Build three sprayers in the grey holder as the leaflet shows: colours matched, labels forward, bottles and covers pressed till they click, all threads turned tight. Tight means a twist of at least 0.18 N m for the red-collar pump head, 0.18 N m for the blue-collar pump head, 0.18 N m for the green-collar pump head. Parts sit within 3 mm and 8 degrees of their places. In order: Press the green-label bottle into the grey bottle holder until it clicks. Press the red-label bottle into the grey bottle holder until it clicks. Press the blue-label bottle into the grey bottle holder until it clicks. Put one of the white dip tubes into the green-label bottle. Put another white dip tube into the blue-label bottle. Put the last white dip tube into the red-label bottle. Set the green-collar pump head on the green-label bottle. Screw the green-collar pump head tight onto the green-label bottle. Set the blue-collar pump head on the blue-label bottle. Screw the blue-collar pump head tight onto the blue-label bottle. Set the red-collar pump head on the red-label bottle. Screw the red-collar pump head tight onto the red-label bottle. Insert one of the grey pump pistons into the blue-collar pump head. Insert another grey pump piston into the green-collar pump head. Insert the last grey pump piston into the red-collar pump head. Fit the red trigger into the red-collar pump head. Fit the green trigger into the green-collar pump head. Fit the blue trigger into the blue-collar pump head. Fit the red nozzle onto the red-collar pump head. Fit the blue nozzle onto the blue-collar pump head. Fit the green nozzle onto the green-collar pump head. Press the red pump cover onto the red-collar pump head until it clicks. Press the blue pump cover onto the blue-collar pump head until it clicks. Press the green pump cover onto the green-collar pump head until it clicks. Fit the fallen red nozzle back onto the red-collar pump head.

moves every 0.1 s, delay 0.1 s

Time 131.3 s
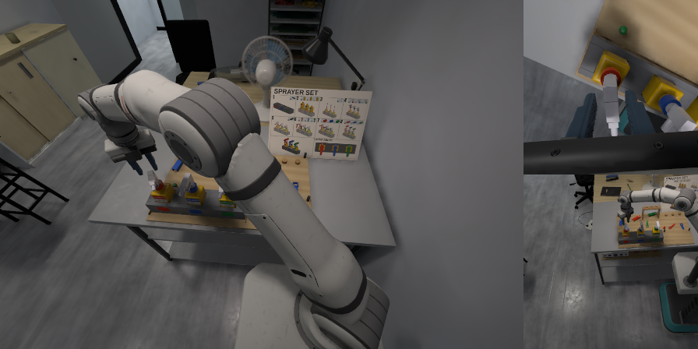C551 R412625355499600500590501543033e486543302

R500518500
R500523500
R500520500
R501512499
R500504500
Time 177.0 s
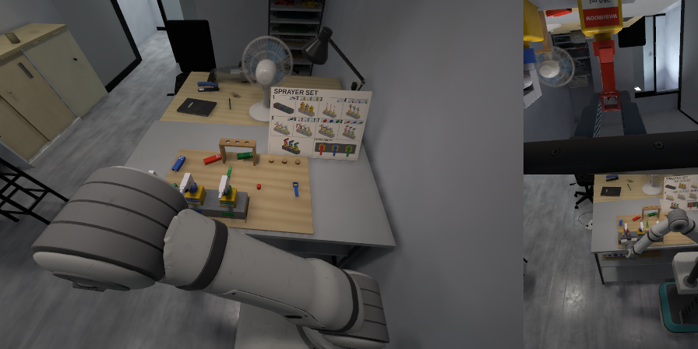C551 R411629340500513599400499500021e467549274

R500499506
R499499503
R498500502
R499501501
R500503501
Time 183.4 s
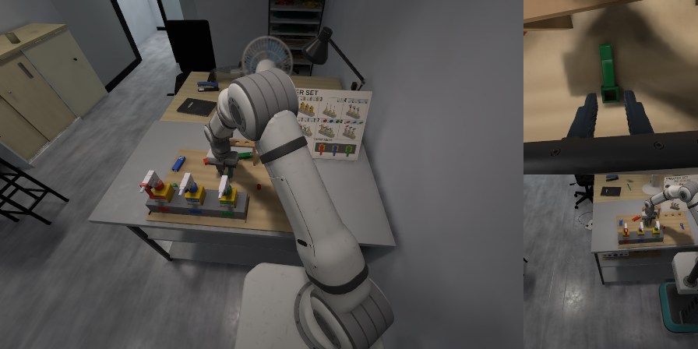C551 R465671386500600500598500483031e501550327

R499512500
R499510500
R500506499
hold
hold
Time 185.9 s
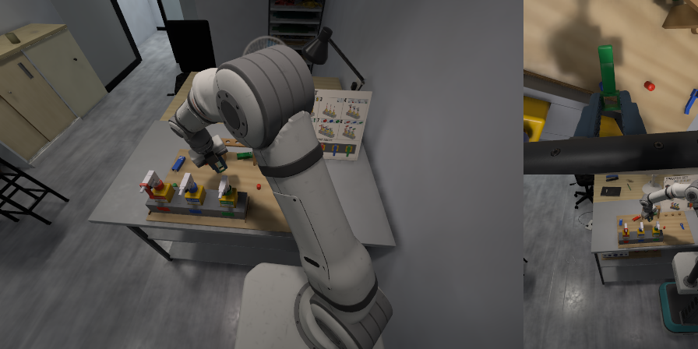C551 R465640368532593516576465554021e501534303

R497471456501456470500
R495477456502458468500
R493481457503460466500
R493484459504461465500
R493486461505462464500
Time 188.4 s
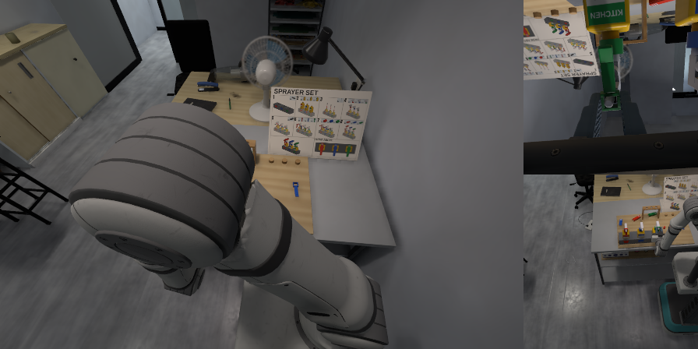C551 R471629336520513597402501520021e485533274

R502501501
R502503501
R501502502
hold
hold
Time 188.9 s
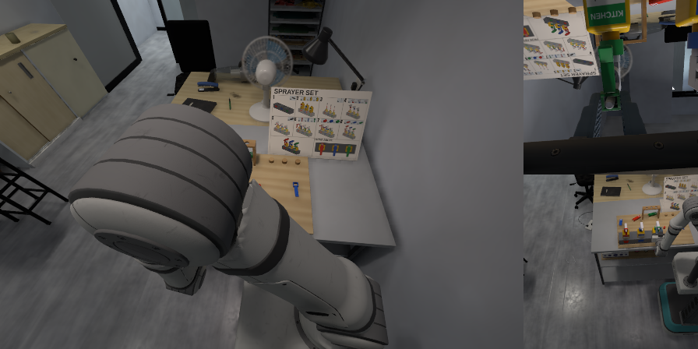C551 R471630336520512597402500520021e485533274

hold
R501500502504498499509
R500500502507495499500
R500500502509493499500
R500500502509493500509
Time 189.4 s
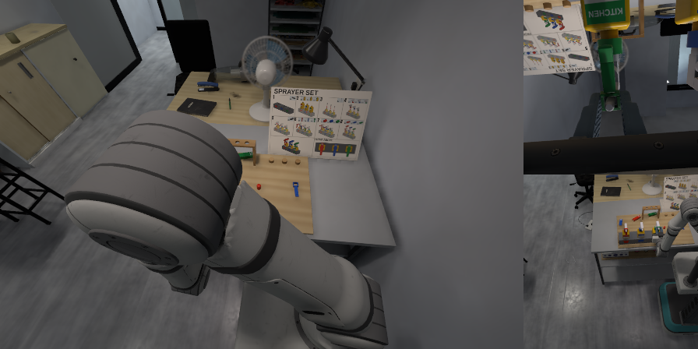C551 R471630337515504599401500515022e481536275

R501500504506495500500
R501500505503498500509
R501499504
hold
hold
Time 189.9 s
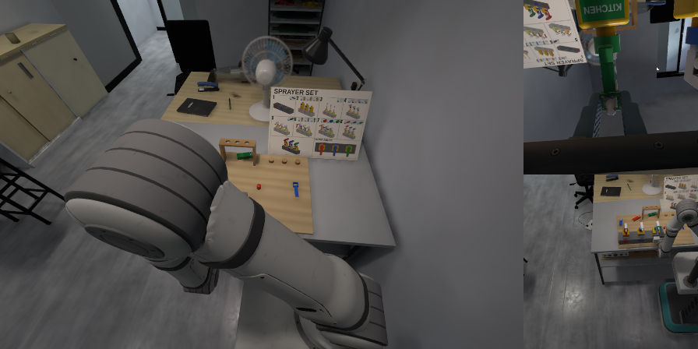C551 R471630338510498599401500510022e479539277

R500500501500500500510
R500500501500500500509
hold
hold
hold
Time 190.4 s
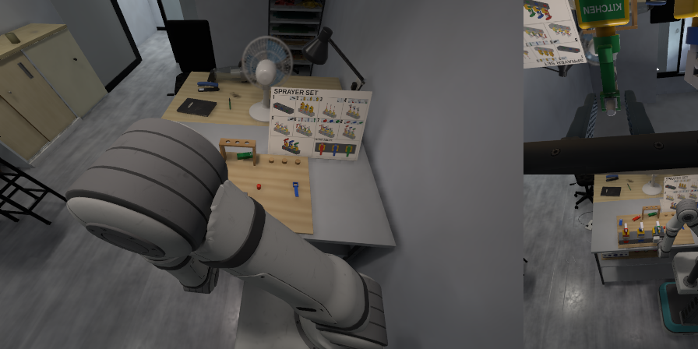C551 R471630339510499599401500510031e479539277

hold
hold
hold
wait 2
R500500490
R500500479500501500500
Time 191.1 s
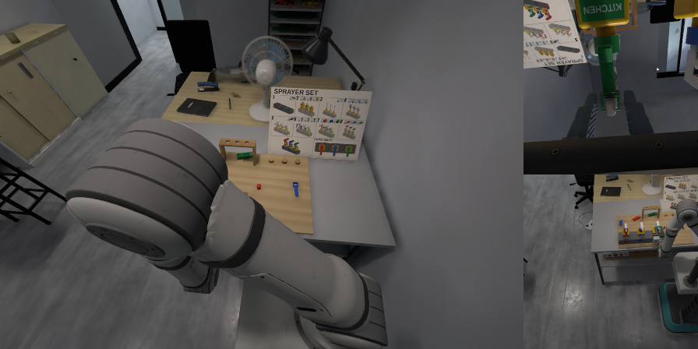C551 R471630338510499599401500510031e478539276

R502499469499503503500
R506499467498506506500
R515501474496512513500
R524503485494518521500
R532507502493526528500
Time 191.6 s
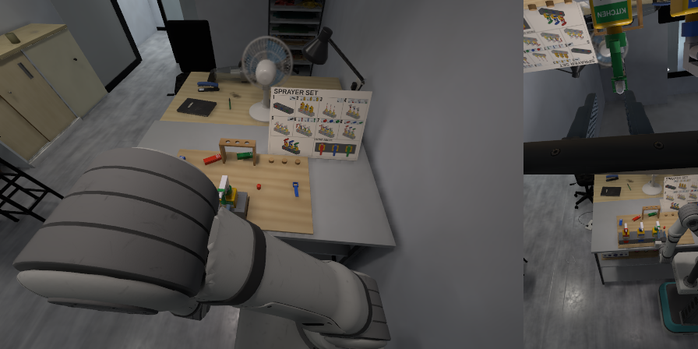C551 R475630325522504598403488522031e481535267

R538509515492531531500
R542513523492536532500
R546515525493539532500
R547518524494541532500
R547520523494541531500
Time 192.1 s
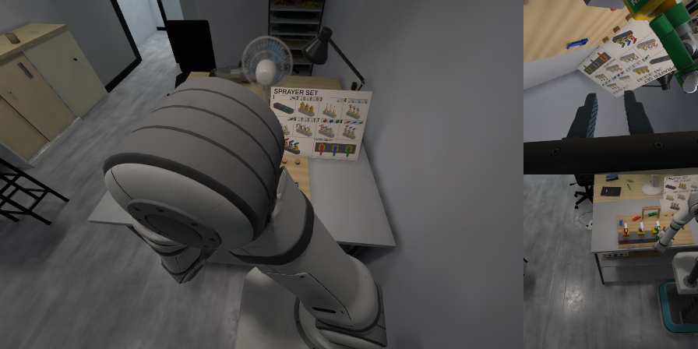C551 R496636333561538569451450571031e497528281

R544522525495541530500
R540523528497541530500
R536525533499542530500
R535526537500542530500
R533528540502541530500
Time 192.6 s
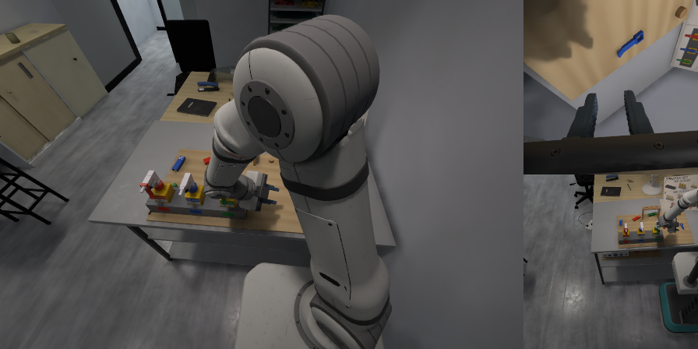C551 R516648347561577517539451578031e515526299

R531528541503541530500
R529527541505541530500
R527526541506540529500
R525524538508536525500
R523522534508531520500
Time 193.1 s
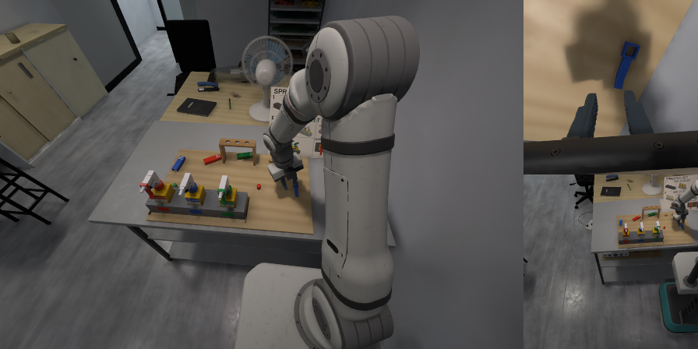C551 R532662368516598494596485523031e534532316

R515521522506520512500
R508519511503510506500
R502512503
hold
hold
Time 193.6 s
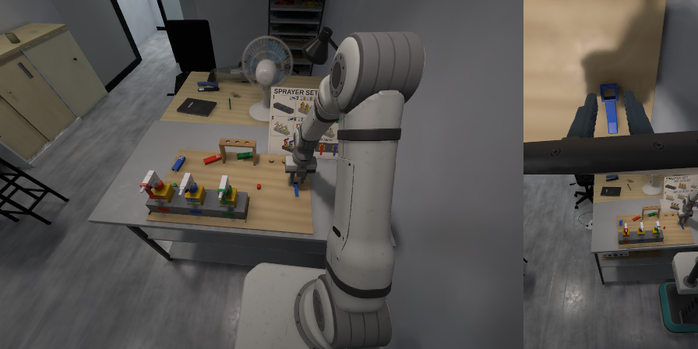C551 R538671376500600499600500498031e539536323

hold
hold
R499505500
R498510500501500500500
R498512500
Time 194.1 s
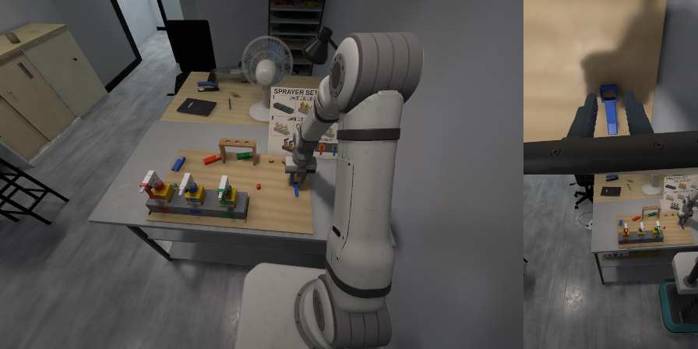C551 R537672376500600500600500498031e539537324

R499511499
hold
R500503500
hold
R500500500500500500469
hold
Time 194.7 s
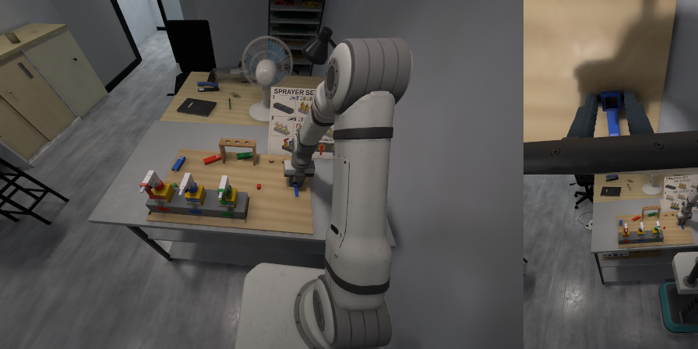C551 R537676376500600500600500498031e539539326

hold
hold
hold
hold
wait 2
R499490498
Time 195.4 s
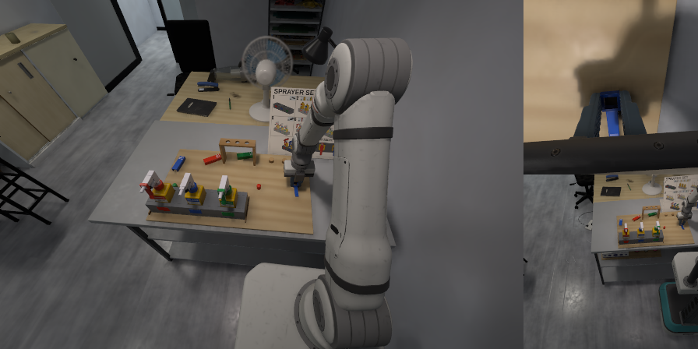C551 R537676376500600500600500498021e539539326

R496479495500500499500
R485470485502501495500
R474467473504501491500
R464467463507501489500
R460468458510501489500
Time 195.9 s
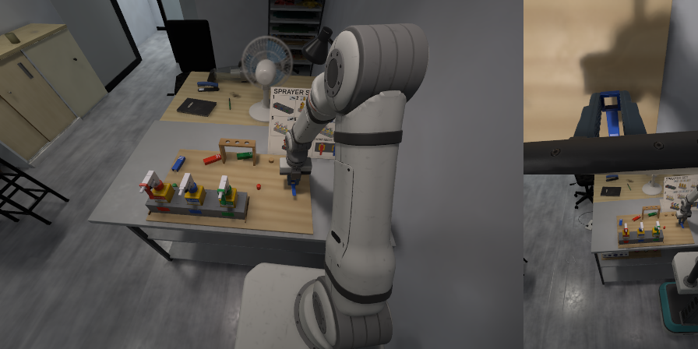C551 R530664369509600504600491497021e532528310

R457469458512500491500
R456469458514500494500
R455469458516499497500
R454471458517499499500
R451476460518498499500
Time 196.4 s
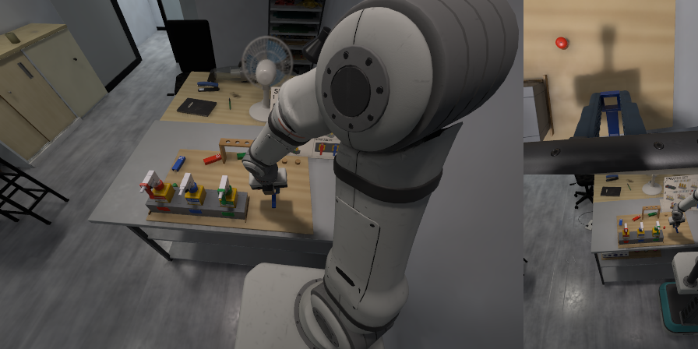C551 R507648347521594528598480494021e527518282

R449481463519498499500
R445486467521497499500
R442490472523496500500
R436491479528495500500
R431490486533495501500
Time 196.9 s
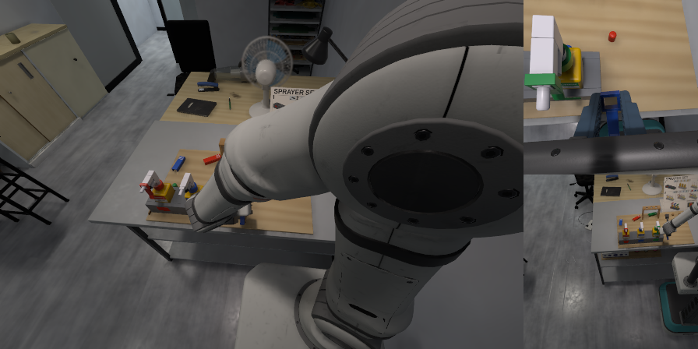C551 R480639331520576562598481492021e514520273

R428486493538493505500
R428483497540491509500
R436483500536490511500
R447486503529490510500
R469491510518493507500
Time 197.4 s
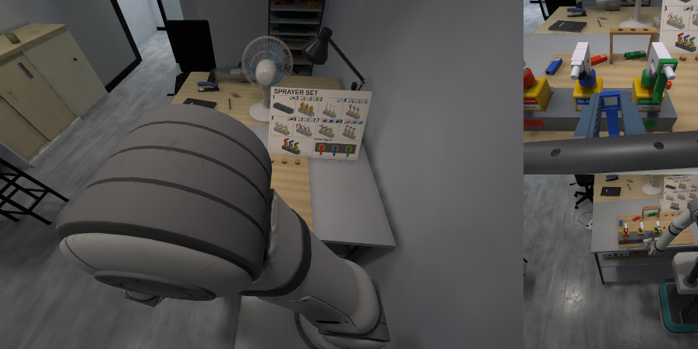C551 R446632328504526597600496497021e482535268

R488496515509497504500
R499499513
hold
hold
hold
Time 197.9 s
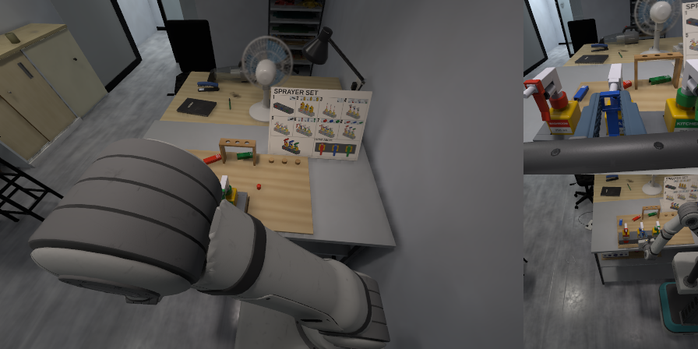C551 R440630332499514599600501501021e479538270

R502499506498501500500
R503498512497501500500
R504498515
R503499514
R501500509
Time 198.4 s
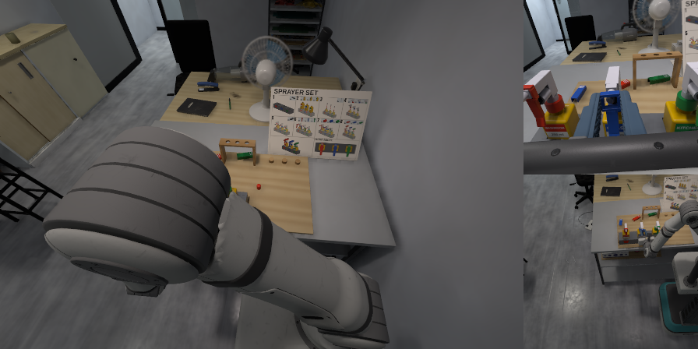C551 R441629337500516599600501500021e481536273

R500500506
R499500503
R498500502
R498501501
R500503501
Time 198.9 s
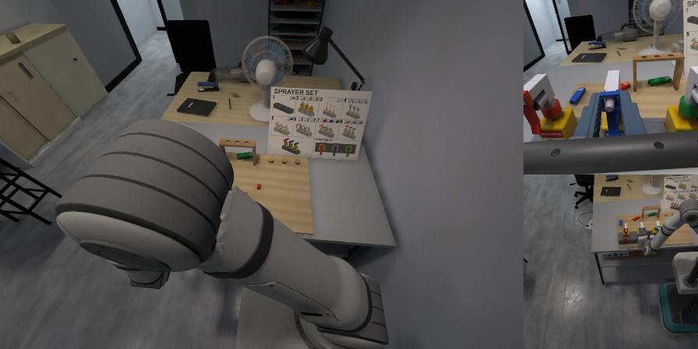C551 R441629339500516599600501500021e480537274

hold
R500502502
hold
hold
R501501502503503500509
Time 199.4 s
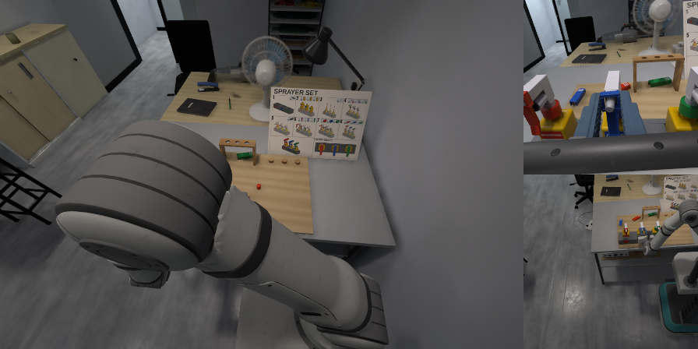C551 R441630339500515599600501500021e480537274

R501500503507506499500
R500500503509507499500
R501500502509507499500
R501500504506505500509
R500500505
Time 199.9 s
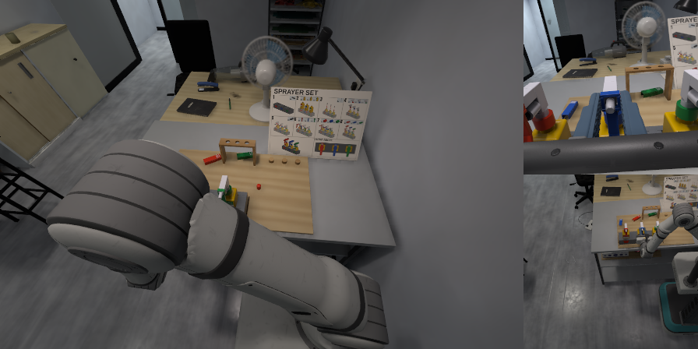C551 R441629341511502599599500489022e473543275

R501500505500500500500
R501500502500500500509
R500500501500500500500
hold
R500500501500500500510
